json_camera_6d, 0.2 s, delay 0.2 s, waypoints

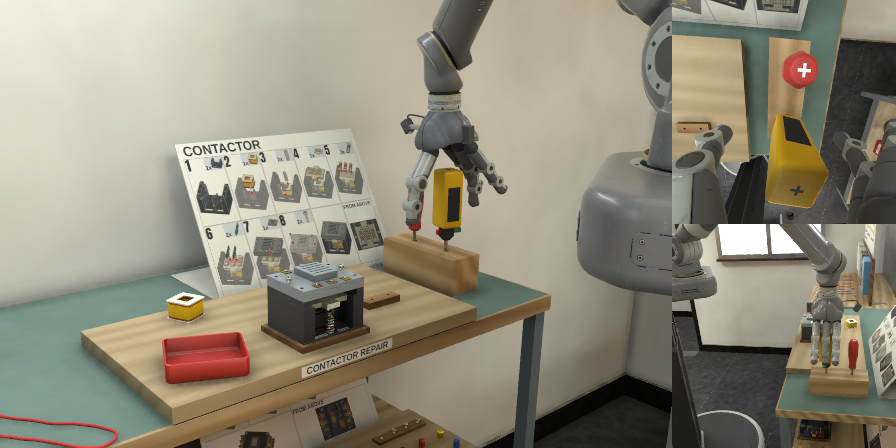R 202 -37 1376, 5 96 29, 78 -22 59, 139, tips 0 -83 177, 30 124 157, 0 80 179, -30 124 157. Base. Camera 1321, 1 -97 -25
{"arm": {"position": [0.202, -0.037, 1.376], "rotation": [-0.624, -0.199, 0.756, 0.780, -0.215, 0.588], "gripper": 0.139, "thumb": [0.000, -0.083, 0.177], "index": [0.030, 0.124, 0.157], "middle": [0.000, 0.080, 0.179], "ring": [-0.030, 0.124, 0.157]}, "base": [0.000, 0.000, 0.000]}

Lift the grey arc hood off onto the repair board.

{"arm": {"position": [0.201, -0.121, 1.350], "rotation": [-0.624, -0.196, 0.756, 0.780, -0.215, 0.588], "gripper": 0.117, "thumb": [0.000, -0.071, 0.176], "index": [0.030, 0.125, 0.157], "middle": [0.000, 0.070, 0.178], "ring": [-0.030, 0.125, 0.157]}, "base": [-0.001, 0.000, 0.000]}
